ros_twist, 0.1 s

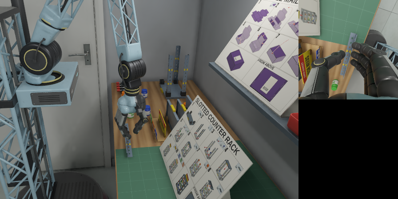R 423 -176 903, -2 -1 -100, -98 -19 2, 16, tips 0 -21 176, 30 18 178, 0 18 178, -30 19 178. Base. Camera 349 -1068 1509, 15 88 -45, 99 -15 3

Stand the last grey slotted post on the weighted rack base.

twist: {linear: {x: -0.050, y: -0.111, z: -0.047}, angular: {x: 0.06, y: -0.10, z: -0.51}}
gripper: {position: 0.016}
thumb: {thumb_x: 0.000, thumb_y: 0.000, thumb_z: 0.000}
index: {index_x: 0.000, index_y: 0.000, index_z: 0.000}
middle: {middle_x: 0.000, middle_y: 0.000, middle_z: 0.000}
ring: {ring_x: 0.000, ring_y: 0.000, ring_z: 0.000}
cmd_vel: {linear: {x: 0.000, y: 0.000}, angular: {z: 0.00}}
